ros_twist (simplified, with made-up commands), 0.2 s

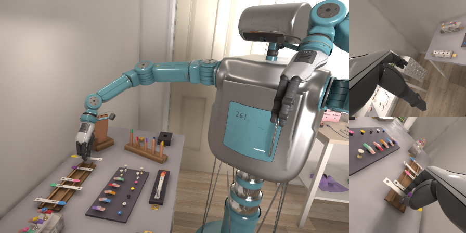R 511 -503 53, 0 -1 -100, 85 53 0, 1, tips 15 36 124, 16 58 125, 7 44 65. L 385 139 393, 0 0 -100, -100 0 0, 96, tips 15 12 123, 21 -106 124, 4 -106 125. Base. Camera 900 227 532, -74 -57 -35, -63 77 7

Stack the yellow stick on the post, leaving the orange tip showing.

right_twist: {linear: {x: -0.041, y: 0.101, z: 0.094}, angular: {x: -0.03, y: 0.04, z: -0.55}}
right_gripper: {position: 0.000}
right_thumb: {thumb_x: 0.000, thumb_y: 0.000, thumb_z: 0.000}
right_index: {index_x: 0.000, index_y: 0.000, index_z: 0.000}
right_middle: {middle_x: 0.000, middle_y: 0.000, middle_z: 0.000}
left_twist: {linear: {x: 0.000, y: 0.000, z: 0.000}, angular: {x: 0.00, y: 0.00, z: 0.00}}
left_gripper: {position: 0.096}
left_thumb: {thumb_x: 0.000, thumb_y: 0.000, thumb_z: 0.000}
left_index: {index_x: 0.000, index_y: 0.000, index_z: 0.000}
left_middle: {middle_x: 0.000, middle_y: 0.000, middle_z: 0.000}
cmd_vel: {linear: {x: 0.000, y: 0.000}, angular: {z: 0.00}}
